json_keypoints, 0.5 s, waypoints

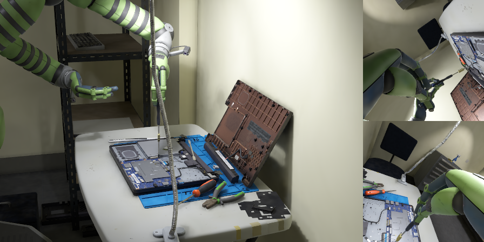R 651 -336 197, -14 -33 -94, -32 -88 35, 1, tips 17 33 147, 24 48 142, 6 50 141. L 532 -168 200, 90 -43 0, 43 90 1, 26, tips 15 -20 147, 23 -62 144, 7 -62 144. Camera 354 -1687 597, 25 92 -31, 97 -26 0
{"right": {"points": [667.7, -296.6, 309.5, 654.6, -326.4, 193.5, 648.0, -344.9, 200.9], "thumb": [17.4, 33.0, 146.5], "index": [24.1, 47.9, 141.7], "middle": [5.7, 50.1, 141.2]}, "left": {"points": [423.9, -116.5, 200.7, 542.1, -147.3, 200.6, 522.1, -189.2, 200.3], "thumb": [15.0, -20.4, 146.6], "index": [22.7, -61.7, 143.9], "middle": [6.7, -62.1, 143.8]}}

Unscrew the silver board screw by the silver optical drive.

{"right": {"points": [666.6, -296.0, 300.0, 654.6, -326.9, 184.2, 649.0, -344.7, 191.2], "thumb": [17.4, 47.2, 145.3], "index": [21.0, 37.9, 136.8], "middle": [5.7, 43.2, 138.0]}, "left": {"points": [424.1, -116.7, 200.8, 542.4, -147.4, 200.7, 522.3, -189.5, 200.4], "thumb": [15.2, -19.7, 146.3], "middle": [6.6, -61.6, 143.8]}}
